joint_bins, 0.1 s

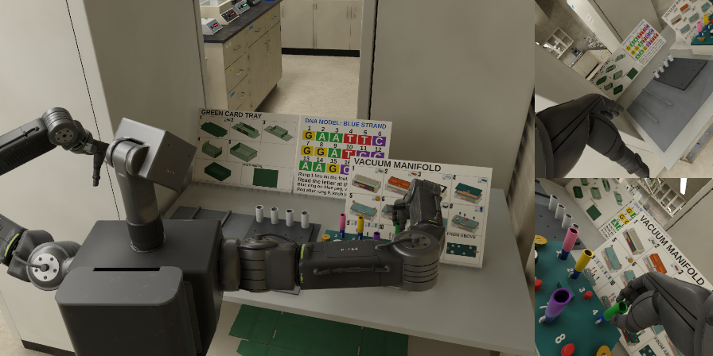R joints 62 98 -68 86 108 -47 -21, 445 -581 963, 4 1 -100, 100 7 4, 17, tips 13 24 105, 20 55 105, 5 52 106, -8 34 53, -17 31 49. L joints 145 68 -107 126 106 -75 35, 399 205 1173, 0 0 -100, -91 42 0, 81, tips 13 10 103, 18 -89 104, 3 -90 105, -11 -90 102, -24 -88 86. Torso joints 683. Base. Camera -674 -291 1780, 86 6 -50, 5 -100 -4

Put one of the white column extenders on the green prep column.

131 127 135 129 124 119 133 106 128 123 128 128 133 128 128 133 128 128 128 129 128 128 128 128 128 128 128 128 128 128 255 128 128 128 128 128 128 128 128 128 128 128 128 128 128 128 128 128 128 128
